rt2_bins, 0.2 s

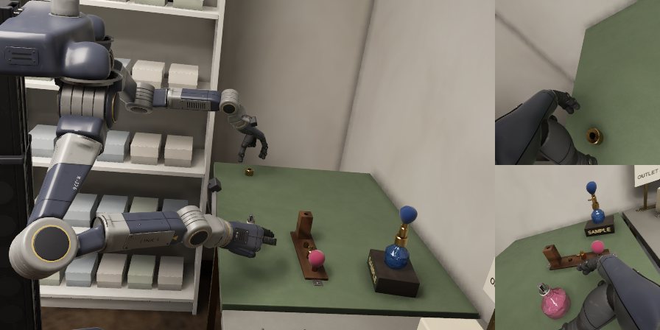R 458 -199 78, 31 76 -57, 92 -38 0, 96, tips 15 -11 123, 23 105 125, 6 106 125, -10 40 66, -22 39 59. L 631 330 70, 0 0 -100, -94 -35 0, 82, tips 15 2 125, 24 -95 125, 7 -95 125, -10 -40 66, -21 -39 60. Base. Camera 92 -1174 697, 31 87 -38, 95 -28 11

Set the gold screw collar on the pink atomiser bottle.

0 133 140 119 128 128 128 36 128 130 128 128 126 128 128 122 128 128 128 128 128 128 128 127 128 116 128 128 128 98 128 121 128 128 135 128 128 135 128 128 128 128 128 128 128 128 128 128
